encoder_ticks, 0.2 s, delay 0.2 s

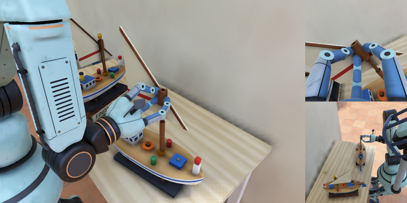R joints 72 27 146 101 97 -14, 308 -236 316, 99 14 2, 7 -35 -93, 18, tips 0 -14 146, 22 11 149, -8 8 145. Torso joints 278. Base. Camera 6 -574 614, 53 63 -57, 76 -65 -1
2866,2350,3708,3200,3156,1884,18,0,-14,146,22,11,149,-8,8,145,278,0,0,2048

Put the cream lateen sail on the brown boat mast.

2858,2373,3705,3205,3158,1865,3,0,-12,145,13,7,146,-3,7,143,278,0,0,2048
